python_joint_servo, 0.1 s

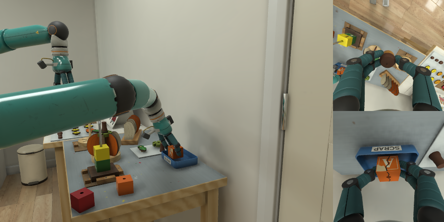R joints 124 35 -96 53 84 -68 -23, 751 -107 49, 42 -14 -89, 31 95 0, 39, tips 0 -29 145, 12 28 146, -12 28 147. L joints 158 75 -103 100 -55 96 150, 468 202 264, 0 0 -100, -10 99 0, 22, tips 0 20 145, 12 -19 146, -12 -20 146. Torso joints 359. Base. Camera 130 -718 361, 68 71 -18, 72 -69 -2
right.servo_j([2.165, 0.615, -1.678, 0.929, 1.463, -1.189, -0.399])
right.gripper.move(0.039)
right.move_thumb(0.000, -0.029, 0.145)
right.move_index(0.012, 0.028, 0.146)
right.move_middle(-0.012, 0.028, 0.147)
left.servo_j([2.766, 1.314, -1.796, 1.753, -0.967, 1.671, 2.614])
left.gripper.move(0.022)
left.move_thumb(0.000, 0.020, 0.145)
left.move_index(0.012, -0.019, 0.146)
left.move_middle(-0.012, -0.020, 0.146)
torso.move(0.359)
base.move(0.000, 0.000, 0.000)

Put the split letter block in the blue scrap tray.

right.servo_j([2.140, 0.611, -1.680, 0.931, 1.445, -1.168, -0.386])
right.gripper.move(0.025)
right.move_thumb(0.000, -0.017, 0.142)
right.move_index(0.012, 0.018, 0.144)
right.move_middle(-0.012, 0.018, 0.145)
left.gripper.move(0.008)
left.move_thumb(0.000, 0.007, 0.140)
left.move_index(0.012, -0.009, 0.143)
left.move_middle(-0.012, -0.005, 0.140)
